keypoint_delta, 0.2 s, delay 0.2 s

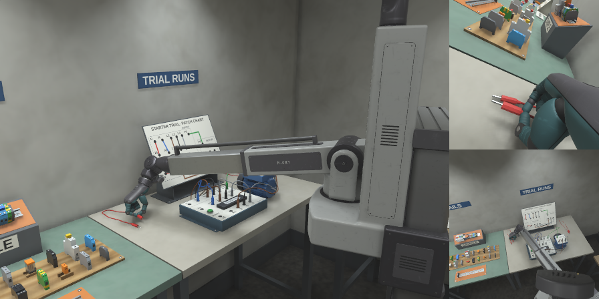R -368 647 1351, 10 98 -14, -81 -1 -58, 0, tips 17 40 103, 20 53 103, 7 32 75, -8 29 68, -17 30 59. Base. Camera 667, 0 26 97, 100 1 0

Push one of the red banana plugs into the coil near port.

R501497501504500503496500498t501502500i501496497m500501501r500500499l500500502 B500500500
